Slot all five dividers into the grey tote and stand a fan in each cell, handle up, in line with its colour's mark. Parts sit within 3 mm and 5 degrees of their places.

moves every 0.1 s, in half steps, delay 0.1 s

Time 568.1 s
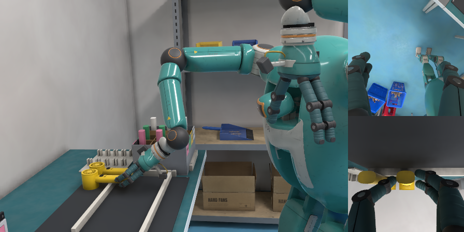C513 R450613528420559515484503401026t500477646i512521648m488521647e495523571 L552544414501600500466500594126t500575645i512426647m488426647e621505392

Rt500500499i500499499m500494500
R500498500t500513495i500488496m500492497
R500486500t500524489i500479492m500483493e501484498
R500468500498500499500t500526489m500484493e502470504
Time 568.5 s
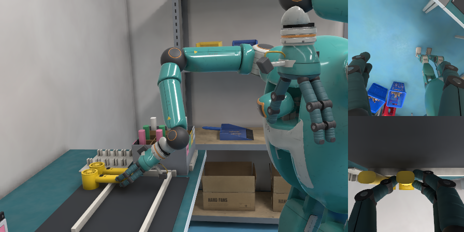C513 R450611528420559515484503401023t500478646i512520647m488518647e495521570 L552544414501600500466500594126t500575645i512426647m488426647e621505392

R498442499498500489500i500479492m500484493e504444525
R498416499496500478500m500486494e510422544
R497398500494500471500t500525489i500477491m500485494e517412554
R499392502493500465500t500528486i500474489m500483492e522416558
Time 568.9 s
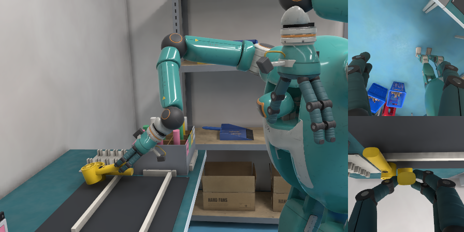C513 R450597528428568513485503401021t500480645i512520647m488516646e496511576 L552543414500600500466500594126t500575645i512426647m488426647e621505392

R499392504493500465500t500531484i500472488m500480491e525428558
R500392510493500465500t500532483i500471487m500479490e527438554
R510396524493500468500
R520404541495500472500
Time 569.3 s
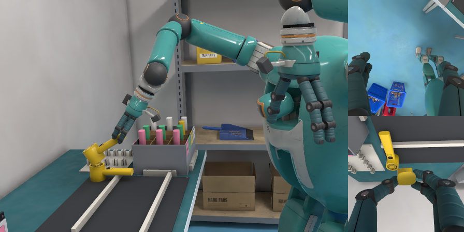C513 R451571531450586508486501401020t500480645i512520647m488516646e504492592 L552544414501600500466500594126t500575645i512426647m488426647e621505392

R527414559496500478500
R532426568497500480500
R535430572497500480500
R536430573497500480500e542484572
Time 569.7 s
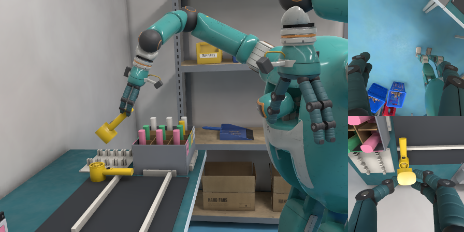C513 R458553545465593505487500401020t500480645i512520647m488516646e512487609 L552544414501600500466500594126t500575645i512426647m488426647e621505392

R537432576497500480500e544490566
R535434577497500480500e541494559
R538454584497500473500e537508559
R540458585493500468500
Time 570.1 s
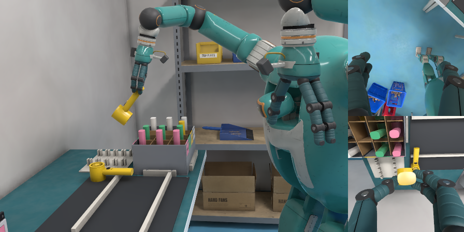C513 R467539563480598502488499401020t500480645i512520647m488516646e521486624 L552543414500600500466500594126t500575645i512426647m488426647e621505392

R540480585494500464500
R535492582495500462500
R534498579495500462500
R535502577495500462500
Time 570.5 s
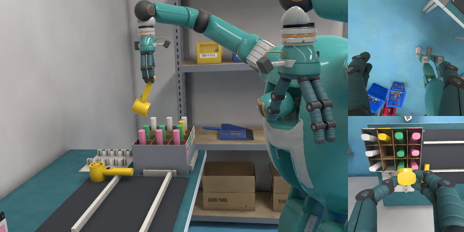C513 R476536581509600497488498401020t500480645i512520647m488516646e526491633 L552544414501600500466500594126t500575645i512426647m488426647e621505392

R534504576494500464500
R531508569492500463500
R521526550494500464500
R510542527495498469500
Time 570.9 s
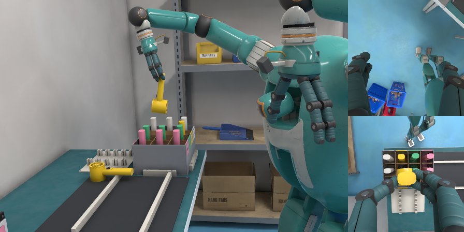C513 R483539596536593491487496401020t500480645i512520647m488516646e527495636 L552543414500600500466500594126t500575645i512426647m488426647e621505392

R503538510496498478500
R500526503499500487500e487500488
R500514500500500493500
hold
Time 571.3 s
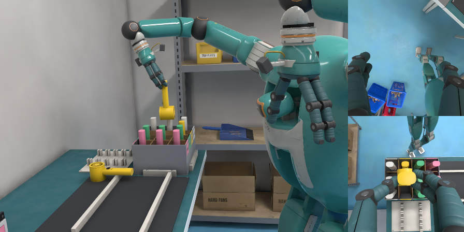C513 R483545597547588490488496401020t500480645i512520647m488516646e524496634 L552543414500600500466500594126t500575645i512426647m488426647e621505392

hold
hold
R499510502502502501500t500529485i500473488m500481491
R499524502502504504500t500524489i500477490m500484493
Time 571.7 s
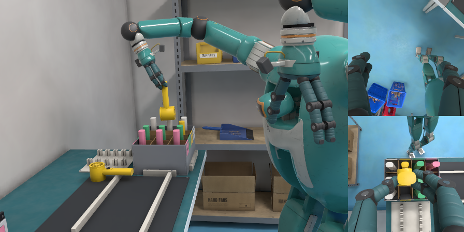C513 R483546597547588490487496401020t500480645i512520647m488516646e524496634 L552544414501600500466500594126t500575645i512426647m488426647e621505392

R497538500504504505500t500521491i500479492m500487495
R496544502504504505500t500518493i500481493m500489496
R496540502t500517494i500482494m500490497
R500534500t500516495i500483494m500491497
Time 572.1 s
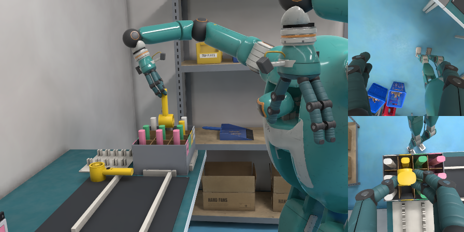C513 R482555597544589491484498401021t500480645i512520647m488517646e524498635 L552544414501600500466500594126t500575645i512426647m488426647e621505392

R500528500t500515495m500492497
R500520500
R500510500t500514495m500493497
Ri500484494
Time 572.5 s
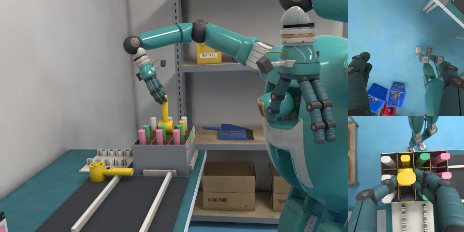C513 R482560597544589491484498401021t500480646i512520647m488517646e524499636 L552544414501600500466500594126t500575645i512426647m488426647e621505392

hold
hold
R503510500498502499500t500513495m500494498
R503522500497504498500
R502526501
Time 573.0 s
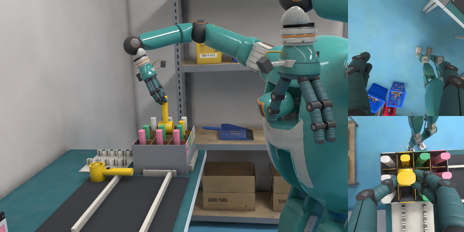C513 R482562597544589490483497401022t500480646i512520647m488517646e524500636 L552543414501600500466500594126t500575645i512426647m488426647e621505392

R499526502
R500536500e494504495
R500550500e489506492
R497556500498500499500e487510491
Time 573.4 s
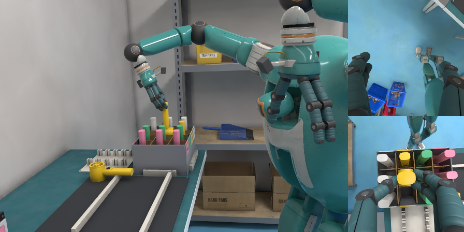C513 R482568597545589489483496402022t500480646i512520647m488517646e523501636 L552543414501600500466500594126t500575645i512426647m488426647e621505392

R496558502
R497550500
R500542500500500500500
R500528500
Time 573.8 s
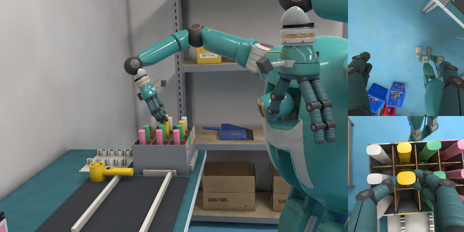C513 R482581597546588488483496402022t500480646i512520647m488517646e519504634 L552543414501600500466500594126t500575645i512426647m488426647e621505392

R500516500
R500506500
hold
hold
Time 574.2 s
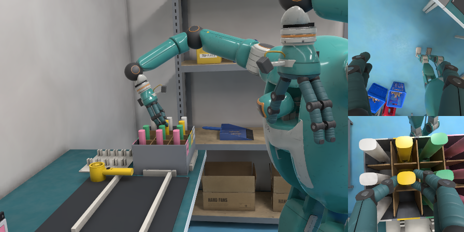C513 R482585597546588488483496402022t500480646i512520647m488517646e519505633 L552543414501600500466500594126t500575645i512426647m488426647e621505392

R500502500t500507498i500492498m500497499
R500504500t500500501i500499500m500499500
Rt500498500i500501500m500502500
Rt500497500i500503500m500503500
Rt500497499i500504499m500505500
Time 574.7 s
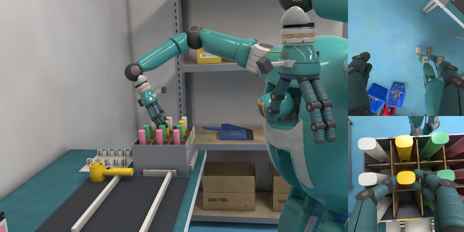C513 R482585597546588488482496402025t500477646i512522648m488517646e519505633 L552544414501600500466500594126t500575645i512426647m488426647e621505392

R500498500t500493499i500507499m500509500
R500492500t500495499i500505499
R500484500t500497500
R500470500i500501500
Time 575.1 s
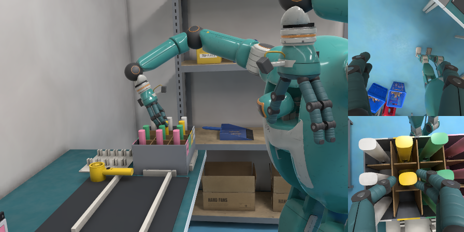C513 R482585597546588488482496402036t500472645i512527647m488524646e519505633 L552544414501600500466500594126t500575645i512426647m488426647e621505392

R500456497502500501500i500499500
R491446479505500511500i500499500
R480444459508500520500e506472495
R473462441510500527500m500501501e498472486
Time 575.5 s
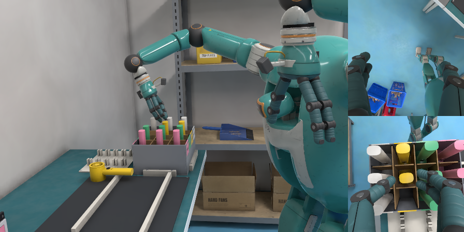C513 R480574594541591490483497402038t500472646i512527647m488527646e521501634 L552543414501600500466500594126t500575645i512426647m488426647e621505392

R469482431511500533500e490476480
R469494431511500535500e485480477
R467490429513500537500
R469492431513500537500
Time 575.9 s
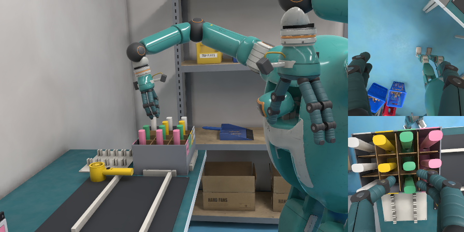C513 R474570581520598497483501401038t500472646i512527647m488528647e520497630 L552544414501600500466500594126t500575645i512426647m488426647e621505392

R468494428513498537500
R467494429511498535500
R469494431510500537500e479474448
R471500435512500538500
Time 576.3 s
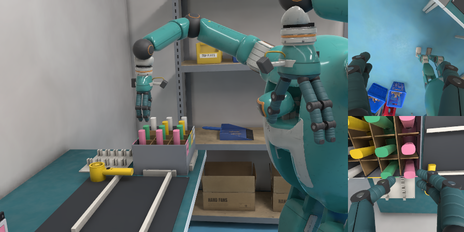C513 R466568564489599508482506402038t500472646i512527647m488528647e514491617 L552543414501600500466500594126t500575645i512426647m488426647e621505392

R473508439513500537500
R475520445511500535500
R480538453513500537500
R484554461513500537500
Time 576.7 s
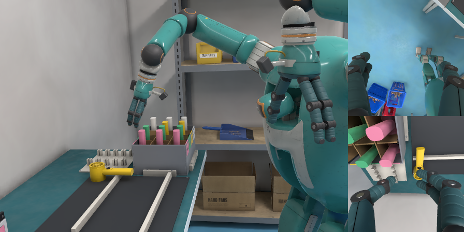C513 R460571552465592516480510402038t500472646i512527647m488528647e509489607 L552543414500600500466500594126t500575645i512426647m488426647e621505392

R488566469513500537500
R490578476511500535500
R493590483511498535500e466554417
R495590486511498535500
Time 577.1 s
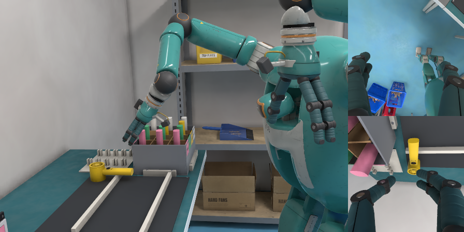C513 R456587545439575526476514404038t500472646i512527647m488528647e500498585 L552544414501600500466500594126t500575645i512426647m488426647e621505392

R495582486509500531500e475584432
R497560490508500523500e482578463
R499536494505498514500e491552481
R501518498503498507500
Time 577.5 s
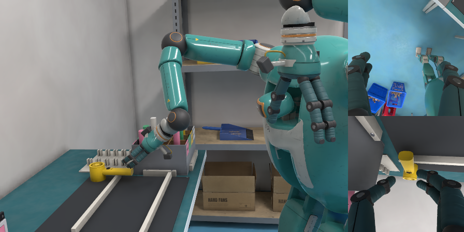C513 R455603542425559530474516405038t500472646i512527647m488528647e496514575 L552543414500600500466500594126t500575645i512426647m488426647e621505392

R500504500500500503500
hold
hold
R496508502t500499500i500501500m500501500
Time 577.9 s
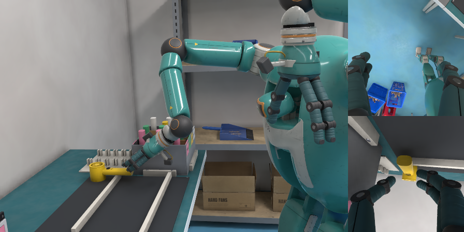C513 R455604542424558530474515405038t500472646i512527647m488528647e496514575 L552544414501600500466500594126t500575645i512426647m488426647e621505392

R491518506
R490528507
R488532506t500499500i500501500
R490528503
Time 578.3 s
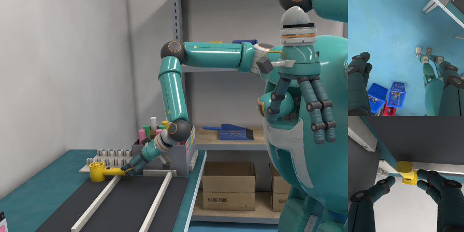C513 R453609543424558530474515405040t500471646i512528647m488529647e495519575 L552544414501600500466500594126t500575645i512426647m488426647e621505392

R493522503
R497512500
hold
hold
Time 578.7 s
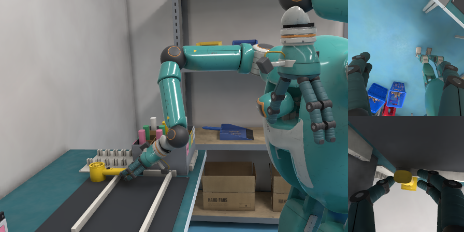C513 R452613543424558530474515405041t500470646i512528647m488529647e495521574 L552544414501600500466500594126t500575645i512426647m488426647e621505392

hold
Rt500509500i500491500m500491500
R499502502t500512500i500488500m500487500
Rt500512500i500487500m500487500
R500500500t500504499i500496499m500496499
Rt500515493i500489495m500489495
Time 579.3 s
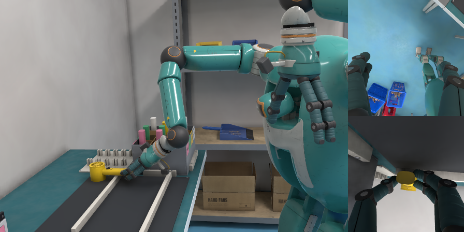C513 R452613544424558530474515405025t500478647i512520648m488520648e495521574 L552543414501600500466500594126t500575645i512426647m488426647e621505392

R500498500t500527486i500481491m500481491
R500488500t500531483i500477489m500476489
R500474500i500477490
R500450500499500492500t500530485i500476490m500475489e504450518
